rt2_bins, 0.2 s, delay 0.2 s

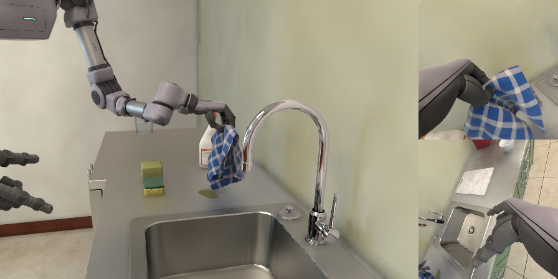R 649 -154 246, -5 88 -46, 82 -23 -53, 71, tips 15 -12 123, 26 103 125, 5 43 74, -11 40 66, -27 38 60. L 519 474 213, 26 40 -88, -48 -74 -48, 0, tips 17 -44 121, 22 -59 126, 5 -58 126, -11 -52 122, -29 -52 109. Base. Camera 1217 -320 458, -68 69 -25, 71 70 0

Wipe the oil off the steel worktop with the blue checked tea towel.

0 128 128 128 128 128 128 69 128 128 128 128 128 128 128 128 128 128 128 128 128 128 128 128 122 103 112 137 129 255 128 128 128 128 128 128 128 128 128 128 128 128 128 128 128 128 128 128
